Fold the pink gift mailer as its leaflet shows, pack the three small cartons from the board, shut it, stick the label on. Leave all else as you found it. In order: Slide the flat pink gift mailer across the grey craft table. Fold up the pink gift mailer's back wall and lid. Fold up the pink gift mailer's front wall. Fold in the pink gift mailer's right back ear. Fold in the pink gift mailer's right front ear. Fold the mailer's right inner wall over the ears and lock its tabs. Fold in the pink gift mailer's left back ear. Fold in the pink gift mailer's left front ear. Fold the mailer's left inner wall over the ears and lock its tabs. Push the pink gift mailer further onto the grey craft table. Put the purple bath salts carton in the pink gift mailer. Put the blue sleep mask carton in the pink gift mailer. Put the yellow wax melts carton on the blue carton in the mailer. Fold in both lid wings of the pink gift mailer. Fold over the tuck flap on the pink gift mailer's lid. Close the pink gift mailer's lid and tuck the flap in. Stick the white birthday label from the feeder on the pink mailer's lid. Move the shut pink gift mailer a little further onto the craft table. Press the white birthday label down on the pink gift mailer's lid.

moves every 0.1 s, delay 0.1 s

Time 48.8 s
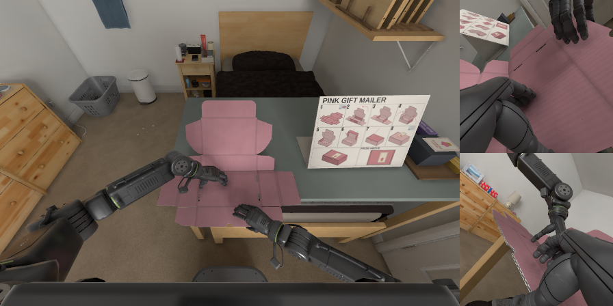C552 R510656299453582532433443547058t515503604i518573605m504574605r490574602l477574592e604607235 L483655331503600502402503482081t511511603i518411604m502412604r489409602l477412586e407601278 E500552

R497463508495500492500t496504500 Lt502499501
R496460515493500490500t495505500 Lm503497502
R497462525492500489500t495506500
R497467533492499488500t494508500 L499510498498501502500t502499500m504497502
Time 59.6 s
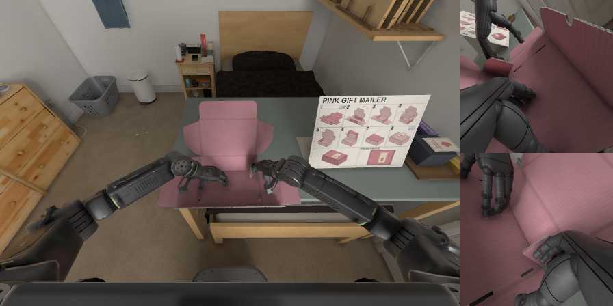C552 R527645335499600500450500587054t512506604i518573605m503573605r490574602l477574592e601601268 L483655331503600501402504483081t513511602i518411604m503410605r489409602l477412586e406601278 E500552

R473508519495521498500i500501501
R482507514497515498500
hold
hold
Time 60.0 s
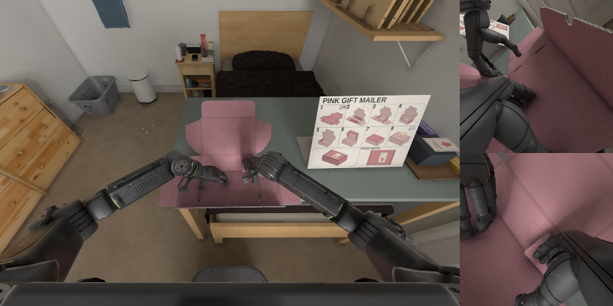C552 R519647340501600495470505595054t512506604i517573606m503573605r490574602l477574592e587608274 L483655331503600501402503483081t513511602i518411604m503410605r489409602l477412586e407601278 E500552

hold
Ri500501499
hold
hold
hold
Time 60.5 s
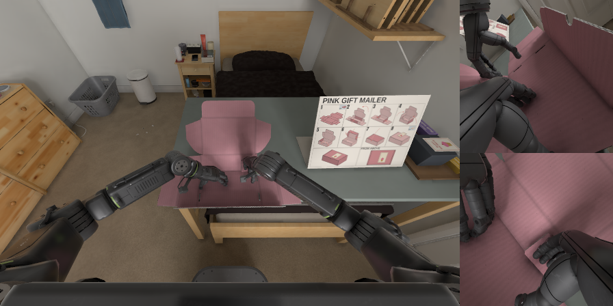C552 R519647340501600495472505596054t512506604i517573605m503573605r490574602l477574592e585609274 L483655331503600501402503483081t513511602i518411604m503410605r489409602l477412586e407601278 E500552

hold
R504491495506497503500t500497500i501504500m500503500r500503500l500504499
R508482490513494505500t500491501i501511500m500509500r500508500l500507497
R512475486518492507500t500486500i501517498m500514500r500514500l500510496
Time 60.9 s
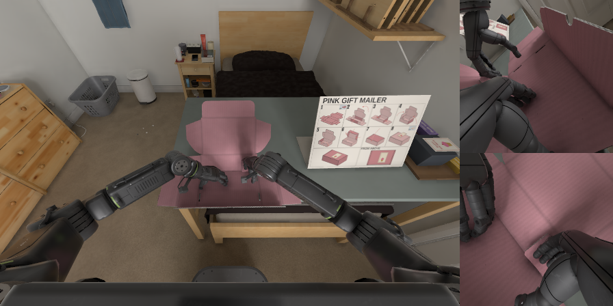C552 R520646340500600498470502595057t512505604i518574605m503575605r490575602l477576591e586609274 L483655331503600501402503483081t513511602i518411604m503410605r489409602l477412586e407601278 E500552

R513473484520491508500t500487499i500516497m500513500r500510500l500509496
R514472482521490509500i500511497r500507500l499508496
R514473480520489509500m500504500r500504500
R515474477520488509500i500499501
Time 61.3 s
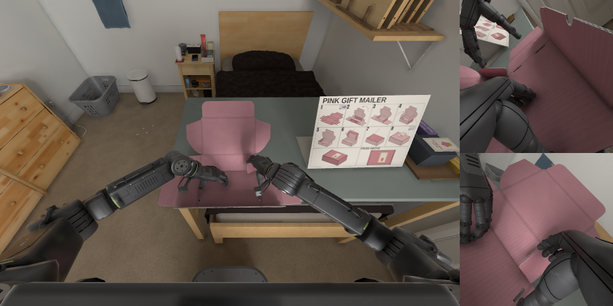C552 R523637335490597520462478590080t512491604i518592603m503589605r490588602l477587586e597606264 L483655331503600501402503483081t513511602i518411604m503410605r489409602l477412586e407601278 E500552

R515476474519487510500i499497502 Lm501510503
R515477470518486510500
R516479467516485511500i500498501
R518482463516484511500
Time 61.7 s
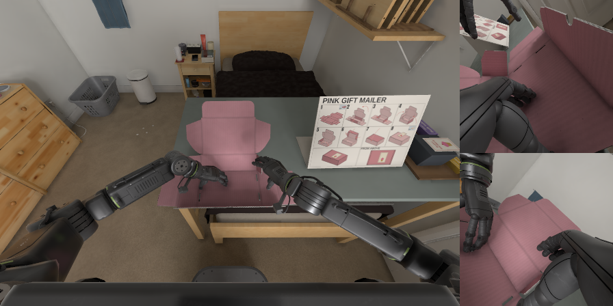C552 R528629328476589538453455576080t512490603i517590604m503590605r490590602l476588586e609600252 L483655331503600501402504483081t513510602i518411604m503410605r489409602l477412586e406601278 E500552

R521486458515484511500
R526495452515484512500
R529506448513485511500
R524527457510489509500
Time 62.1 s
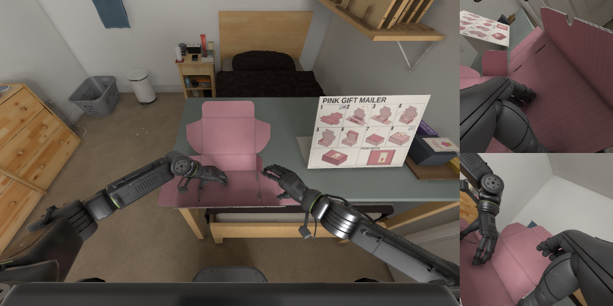C552 R535624315457577547449437558080t512490603i518589604m503590605r490590602l476588586e618590234 L483655331503600501402504483081t513511602i518411604m504410605r489409602l477412586e406601278 E500552

R516546472506493505500 Lm500511502
R506554498
R498550520501497501500
R495531533500493501500
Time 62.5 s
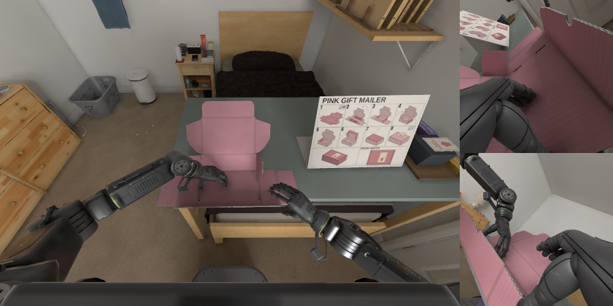C552 R539637307449571549449429549080t512490603i518589604m503590605r490590602l476588586e613594219 L483655331503600502402504483081t512510602i518411604m503410605r489409602l477412586e406601278 E500552

R494510536500486500500 Lm501510502
R492496533500481499500e512494559
R488490529500478499500
R482489525499477499500 Lm501510502
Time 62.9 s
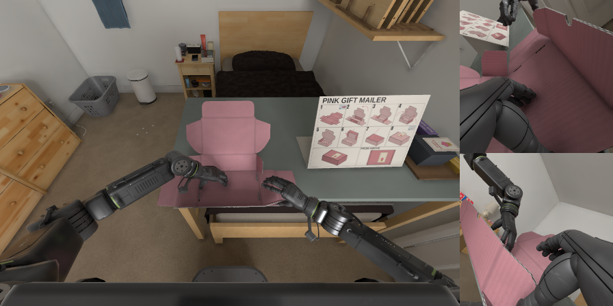C552 R536641318442570541442429540080t513489603i518589604m503590605r490590602l476588586e612598233 L483655331503600502402503483081t513510602i518411604m503411605r489409602l477412586e406601278 E500552

R476490521499477499500
R471492516499477500500
R466494510500477500500
R460497502500477500500
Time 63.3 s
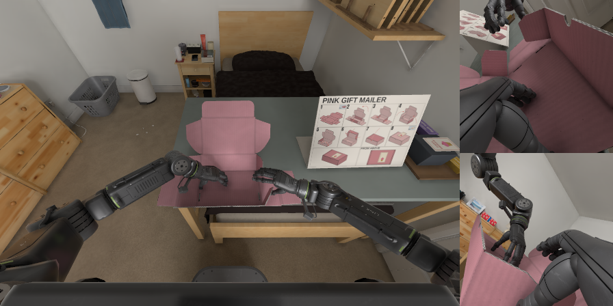C552 R528638323433571524434429524080t513488603i518589604m503590605r490590602l476588586e612597251 L483655331503600501402503483081t513510602i518411604m503411605r489409602l477412586e406601278 E500552

R455500493500478499500
R456504483500479499500
R461507476500481500500t501502501
R471508474500485500500
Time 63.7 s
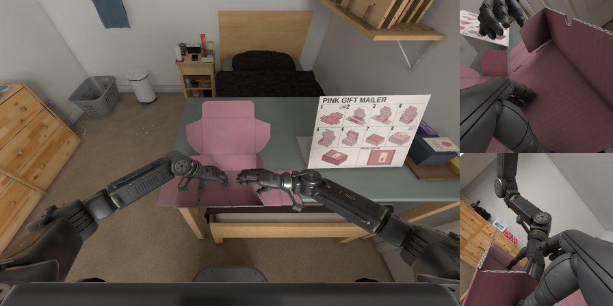C552 R514639320430571507429430507080t512489603i518589604m503590605r490590602l476588586e605599263 L483655331503600501402503483081t513510602i518411604m504411605r489409602l477412586e406601278 E500552

R481507477500489500500 Lm501509503
R490505484 Lt501495501
R496500493
R504483505500504501500
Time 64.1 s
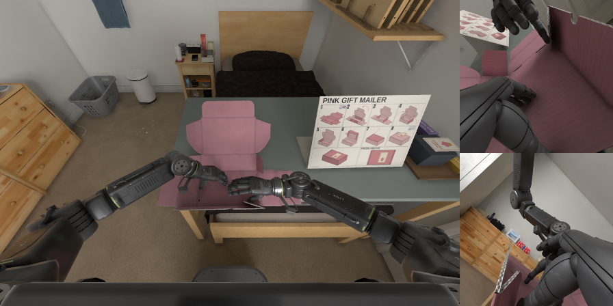C552 R508641313430571499429430498080t512490603i518589604m503590605r490590602l476588586e602601266 L483655331503600501402503483081t513510602i518411604m504410605r489409602l477412586e406601278 E500552

R511466515500510502500t502501500
R517455515500516503500
R521453509501520505500 Lt500496501m500510502
R525462501501522506500t501500500
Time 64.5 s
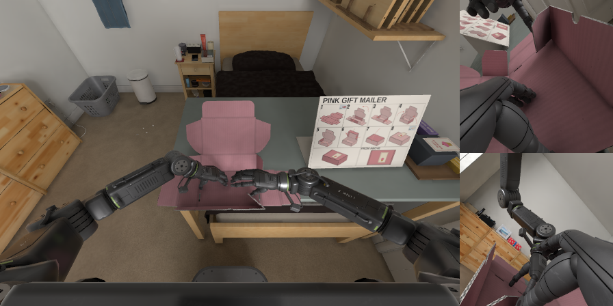C552 R512630317429570507431428506080t513490603i518589604m503590605r490590602l476588586e606597265 L483655331503600501402503483081t513510602i518411604m504410605r489409602l477412586e406601278 E500552

R529473495502522507500t500499500
R533485492502522507500t499499500 Lm500509502
R535493490502522507500
R537500490502523507500
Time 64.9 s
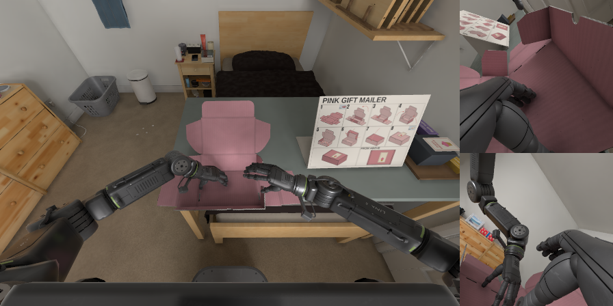C552 R521621317428564526440423521080t513490603i518589604m503590605r490590602l476588586e614593252 L483655331503600501402503483081t513511602i518411604m503411605r489409602l477412586e406601278 E500552

R539505490503523508500
R541511489503522509500
R544517489503521511500e477519435
R546523489503520512500e470521440
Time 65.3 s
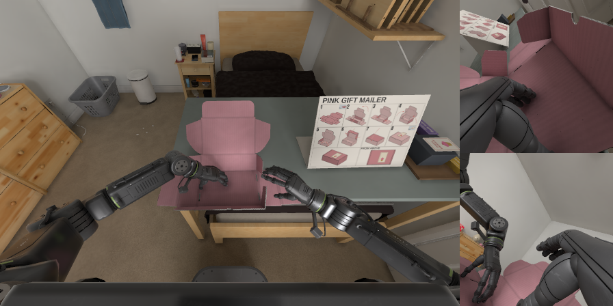C552 R534622314430556545454417532080t513489603i518589604m503590605r490590602l476588586e614595232 L483655331503600501402503483081t513510602i518411604m503411605r489409602l477412586e406601278 E500552

R547527489503520513500
R547528489503520513500
R546529489503520513500 Lm501508503
R543535491503519513500
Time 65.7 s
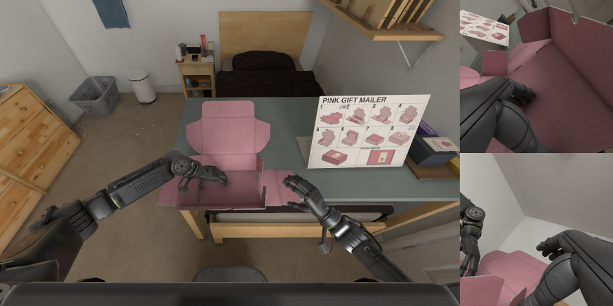C552 R549630311434544561474411537080t513489603i518589604m503590605r490590602l476588586e605601215 L483654331503600501402503483081t512510602i518411604m503411605r489409602l477412586e406601278 E500552

R538543494503517511500
R527553500502512508500
R515557505
R505544505 Lt502496501
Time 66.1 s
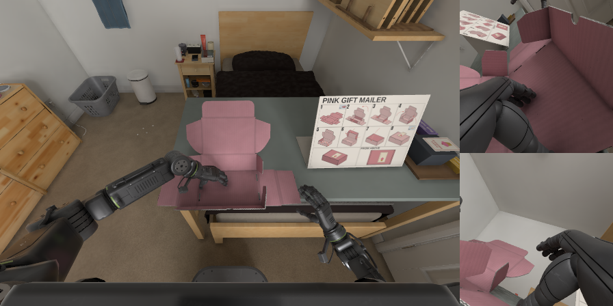C552 R561643310441534573491407537080t513489603i518589604m503590605r490590602l476588586e594608210 L483654331503600502402504482081t512510603i518411604m503410606r489409602l477412586e406601278 E500552

hold
Lm501508502
R500503501
hold
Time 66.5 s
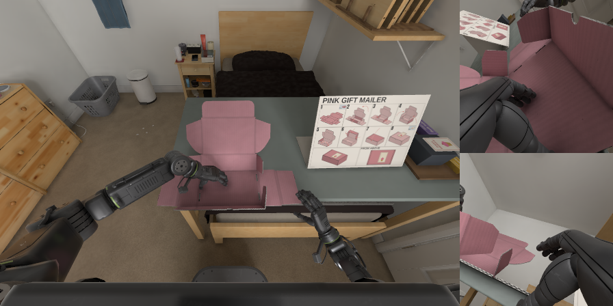C552 R561652311442534574493407537080t513489603i518589604m503590605r490590602l476588586e590613215 L483654331503600502402504483081t513510603i518411604m503410606r489409602l477412586e406601278 E500552

hold
hold
hold
Lm501508501
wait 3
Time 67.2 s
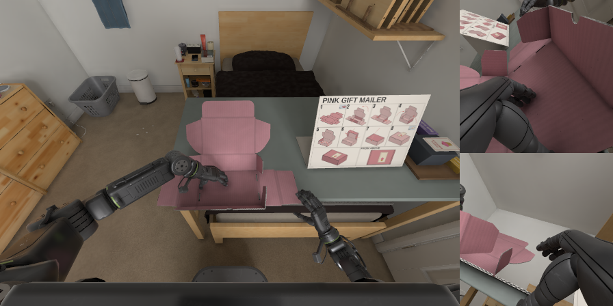C552 R561652311442534574492407537080t513489603i518589604m503590605r490590602l476588586e590613215 L483655331503600501402503483081t513510603i518411604m503410604r489409602l477412586e406601278 E500552

hold
Lm502508503
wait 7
Lt502496500
hold
Lt502496501m501508503
Lt502496501
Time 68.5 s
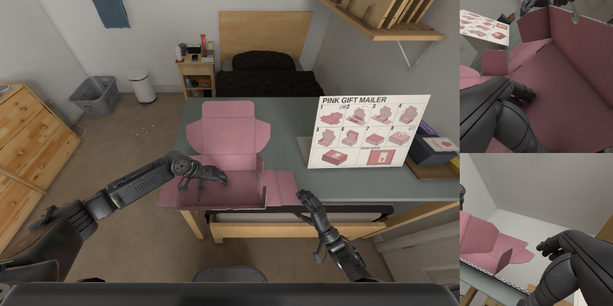C552 R562652311442534574492407537080t513489603i518589604m503590605r490590602l476588586e590613215 L483654331503600501402503482081t513510602i518411604m504410605r489409602l477412586e406601278 E500552

hold
hold
hold
hold
hold
Lm500509502
hold
hold
Lt503496501
hold
Lm501509502
hold
hold
hold
hold
Lm501508502
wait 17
R499500509
R499500518
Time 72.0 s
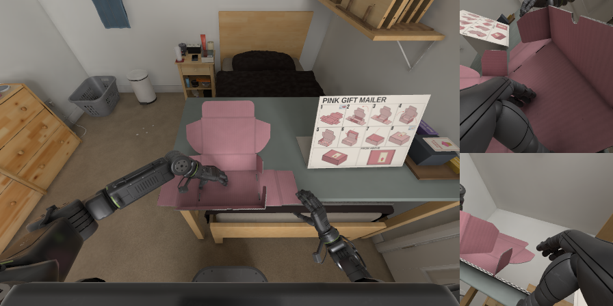C552 R561652311442534574492407537080t513489603i518589604m503590605r490590602l476588586e590613215 L483654331503600501402503483081t513510602i518411604m503410605r489409602l477412586e406601278 E500552

R498500525
R499498527
R500487521497499501500
R502474515493498502500
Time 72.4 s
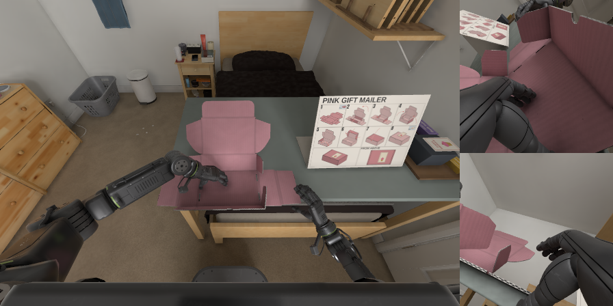C552 R561651317442534574493407537080t513489603i518589604m503590605r490590602l476588586e590615220 L483654331503600501402503483081t513510602i518411604m503410605r489409602l477412586e406601278 E500552

R501465511488495505500
R499463510484494507500
R496464510481494510500
R492466510480496511500
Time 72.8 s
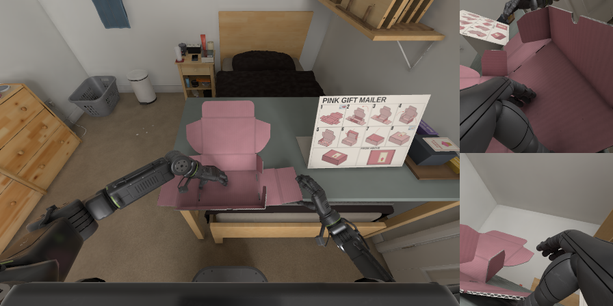C552 R561642322437539567495412547080t513488603i518589604m503590605r490590602l476588586e597610220 L483654331503600501402503483081t513510602i518411604m503410605r489409602l477412586e406601278 E500552

R488468509480501509500t499502501
R484471508480507505500 Lm500508502
R481474506480512502500
R480477505480514501500t500502501
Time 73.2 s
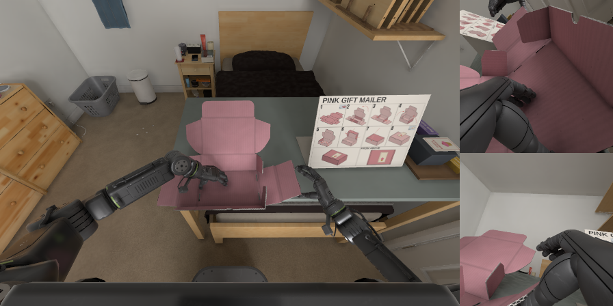C552 R558632324432547557503425566080t512488603i518589604m503590605r490590602l476588586e605603220 L483654331503600501402503483081t513510602i518411604m503410605r489409602l477412586e406601278 E500552

R479480504480515502500t501502501
R479484504480514502500
R480489504479511503500
R481494505478508503500 Lm501508503
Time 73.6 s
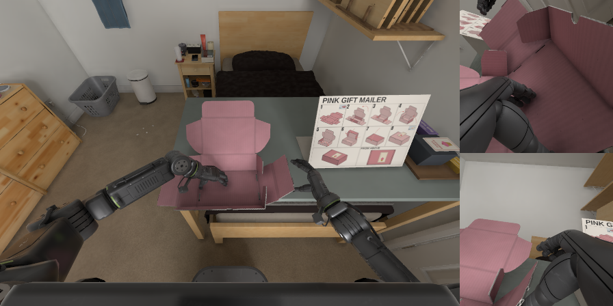C552 R552625326440559555516442580080t511490603i518589604m503590605r490590602l476588586e602604216 L483655331503600501402503483081t513510602i518411604m503410605r489409602l477412586e406601278 E500552

R483499506476504504500t502501501
R483501506476502505500t503501500e513498532
R483503506475501505500
R483505504477499504500t503500500
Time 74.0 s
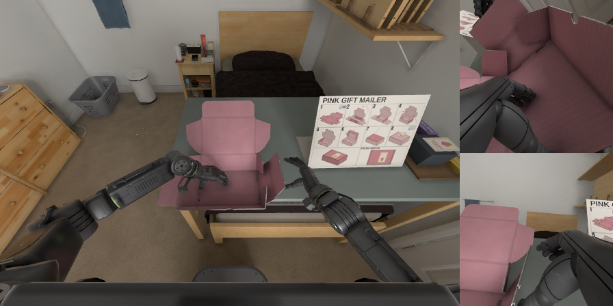C552 R545624327440569540524468592080t512491603i518589604m503590605r490590602l476588586e604606225 L483654331503600502402503483081t513510602i518411604m503410605r489409602l477412586e406601278 E500552

R485507495486494502500
R487510485497487500500
R489512478505482498500t502499500
R490513475509481498500 Lm500508502
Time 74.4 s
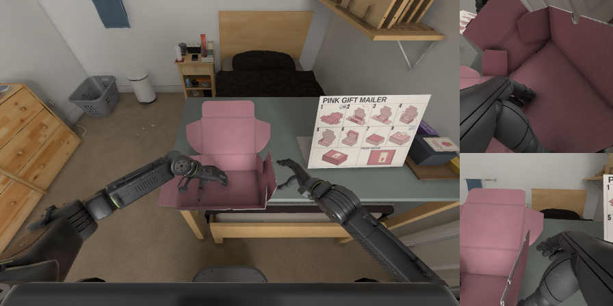C552 R540627325436573525517481597080t513491604i518589604m503590605r490590602l476588586e609601230 L483654331503600501402503483081t513510602i518411604m504410605r489409602l477412586e406601278 E500552

R490513474513483498500t502498500
R490513475516486499500t499499500
R491512476519491500500
R493511478521495501500i500499501
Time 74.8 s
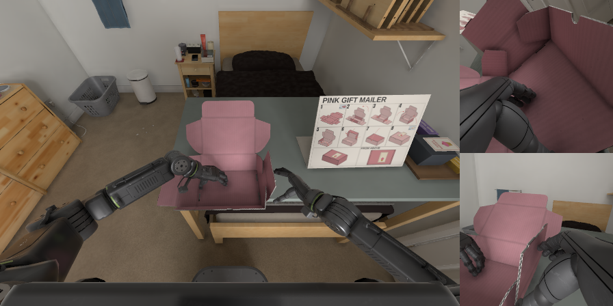C552 R537631317434571523500469595080t514489603i518590604m503590605r490590602l476588586e612597227 L483654331503600501402503483081t513510602i518411604m503410605r489409602l477412586e406601278 E500552

R494510479522499501500
R494510480522502501500
R492509483520507500500i501498501
R491508485518511500500
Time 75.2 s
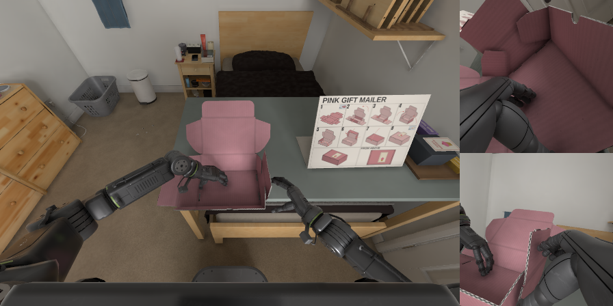C552 R535634310432562540498445583080t513489603i517590604m503590605r490590602l476588586e602603212 L483654331503600501402503483081t513510602i518411604m503410605r489409602l477412586e406601278 E500552

R489505490514516500500
R489504495509519499500
R489502505505518499500
R489501515501515500500
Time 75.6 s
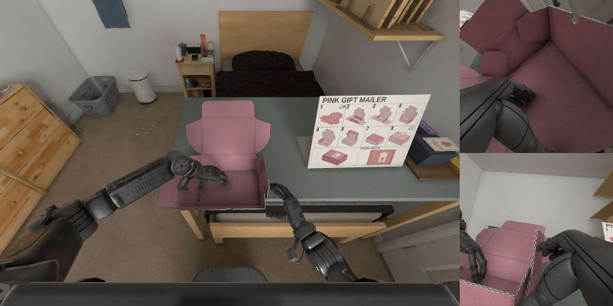C552 R533635308440555558510433574080t513489603i517589604m503590605r490590602l476588586e585609201 L483654331503600501402503483081t513510602i518411604m503410605r489409602l477412586e406601278 E500552

R492500526498508500500i501499500
R494499532496500501500
R495498527497490501500
R494499518498482500500i501503499
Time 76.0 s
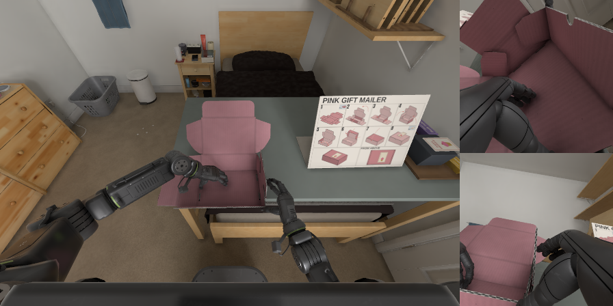C552 R530635314447555565518433572080t513488603i518586605m503590605r490590602l476588586e573614201 L483654331503600501402503483081t513510602i518411604m503410605r489409602l477412586e407601278 E500552

R494500510498478499500t500502501
R494501507497477497500t500503501i501505498
R493502505495482491500t500505502i501504499
R492501505494487484500t499506502i501504499 Lm501508502
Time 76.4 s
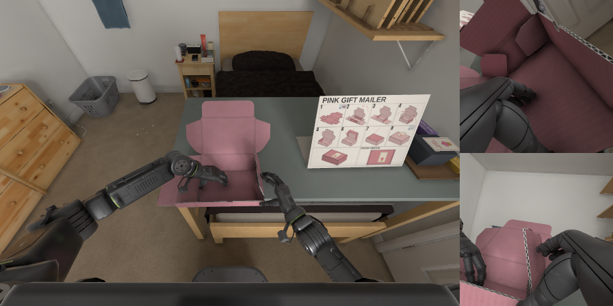C552 R527635318435557551502435576080t513486602i518587605m503590605r490590602l476588586e591612216 L483654331503600502402503483081t513510602i518411604m503410605r489409602l477412586e406601278 E500552

R490502504493492479500i501504499
R489502504493495477500t498507502
R489502503493497476500i502501500
R490503503493499476500t498506502 Lm502508502
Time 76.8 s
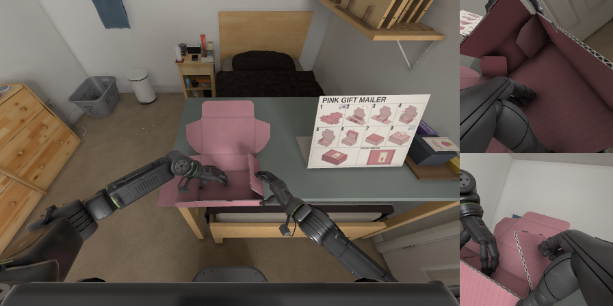C552 R525636319442572539481442579080t514488603i517591603m503590605r490590602l476588586e601609227 L483654331503600502402503483081t513510602i518411604m503410605r489409602l477412586e406601278 E500552

R493502502495499482500t498506502i501499501
Ri501498501
Ri500498501m501499500
Rt499506502
